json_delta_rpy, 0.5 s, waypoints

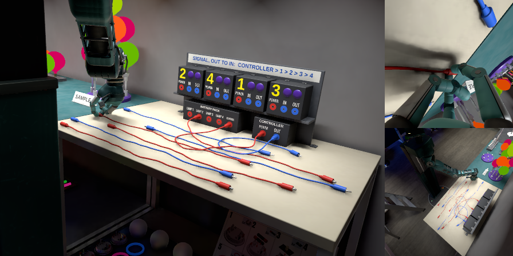R 470 408 10, 2 57 -82, 4 82 57, 21, tips 0 30 107, 11 7 150, -11 7 150. Base. Camera -373 -567 367, 80 52 -29, 56 -82 8

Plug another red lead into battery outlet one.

{"arm": {"position": {"x": 8.8, "y": -12.6, "z": 38.4}, "rotation": {"roll": -0.2, "pitch": 0.1, "yaw": -2.5}, "thumb": {"thumb_x": 0.0, "thumb_y": 0.0, "thumb_z": -0.1}, "index": {"index_x": -21.9, "index_y": -12.4, "index_z": -15.9}, "middle": {"middle_x": 22.9, "middle_y": -12.9, "middle_z": -16.8}}, "base": {"forward": 0.1, "left": 0.0, "turn_left": 0.0}}
